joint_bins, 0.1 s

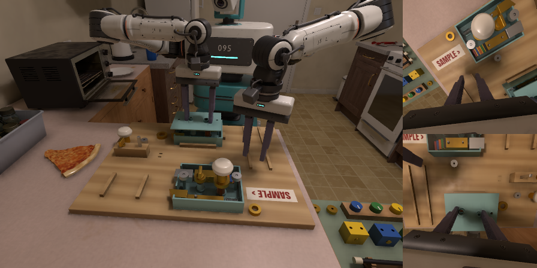R joints 109 24 -92 112 107 -89 88, 360 -48 1000, 1 0 -100, -1 -100 0, 69. L joints 118 27 -116 90 115 -78 40, 488 136 979, -1 0 -100, -25 -97 0, 35. Torso joints 342. Base. Camera 968 95 1331, -83 -18 -53, -22 98 0

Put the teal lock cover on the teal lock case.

127 127 128 130 127 129 131 118 128 128 128 128 128 128 128 69 128 128 128 128
